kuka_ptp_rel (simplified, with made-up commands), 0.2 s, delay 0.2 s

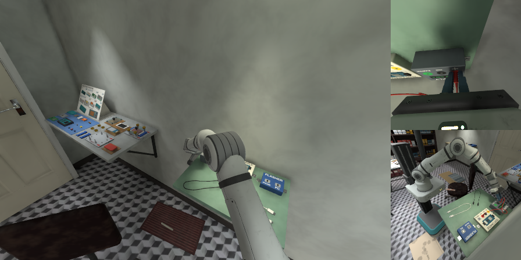R joints -35 51 79 -65 37 100, 738 334 66, 68 -20 -71, 27 96 -2, 11. Torso joints 491. Base. Camera 8 191 695, 82 23 -53, 28 -96 1

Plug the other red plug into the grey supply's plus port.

PTP_REL {A1 -0.07, A2 -0.07, A3 0.15, A4 -0.22, A5 -0.01, A6 0.34}
GRIP(24.5)
